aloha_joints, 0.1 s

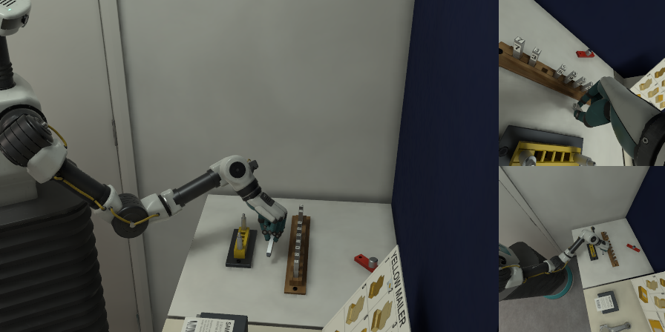R joints 36 5 75 -24 -83 38, 588 -352 65, -6 -7 -100, 71 -70 1, 1, tips 15 34 125, 17 56 126, 7 45 63, -10 42 56, -22 41 51. Torso joints 375. Base. Camera -86 -1623 1081, 38 79 -48, 90 -44 -1
[0.623, 0.086, 1.305, -0.419, -1.457, 0.669, 0.01, 0.015, 0.034, 0.125, 0.017, 0.056, 0.126, 0.007, 0.045, 0.063, -0.010, 0.042, 0.056, -0.022, 0.041, 0.051, 0.375, 0.000, 0.000, 0.000]

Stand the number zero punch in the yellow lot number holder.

[0.590, 0.119, 1.374, -0.384, -1.501, 0.832, 0.00, 0.017, 0.050, 0.120, 0.019, 0.040, 0.120, 0.007, 0.045, 0.063, -0.010, 0.042, 0.056, -0.021, 0.041, 0.051, 0.375, 0.000, 0.000, 0.000]
